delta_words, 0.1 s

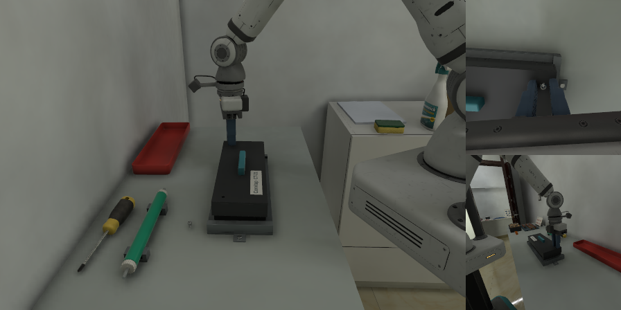R -12 340 822, 0 100 -1, -10 1 100, 17. Base. Camera 422, -1 43 90, 100 2 0

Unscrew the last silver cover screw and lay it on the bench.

R right 0 cw 17 close 17
